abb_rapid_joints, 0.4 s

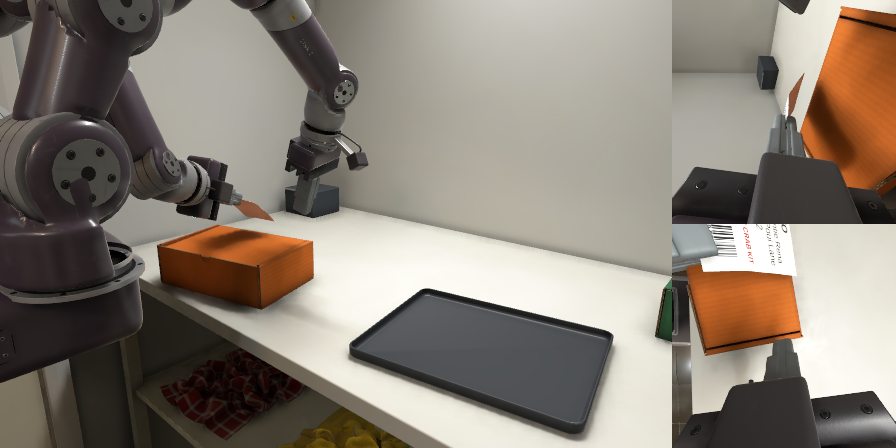R joints -8 22 27 82 28 49 -116, 488 -52 155, 1 36 -93, 97 23 10, 0. L joints -55 -2 65 96 90 -67 -118, 407 48 167, 84 40 -36, -37 -7 -93, 0. Torso joints 637. Base. Camera -87 -700 362, 69 67 -27, 70 -72 -1
T_ROB_R: MoveAbsJ [-7.5,21.7,27.4,81.9,28.3,49.0,-115.7], vmax, fine, tool0;
T_ROB_R: g_MoveTo 0.0;
T_ROB_L: MoveAbsJ [-55.5,-2.4,65.3,96.2,89.6,-67.0,-117.8], vmax, fine, tool0;
T_ROB_L: g_MoveTo 0.2;
Set_torso [636.9];
Set_base [0.0,0.0,0.0];

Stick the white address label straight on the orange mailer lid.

T_ROB_R: MoveAbsJ [-8.5,21.7,27.8,82.1,29.0,48.2,-115.5], vmax, fine, tool0;
T_ROB_R: g_MoveTo 2.0;
T_ROB_L: MoveAbsJ [-55.8,-1.9,65.0,96.2,90.6,-66.3,-118.3], vmax, fine, tool0;
T_ROB_L: g_MoveTo 0.0;
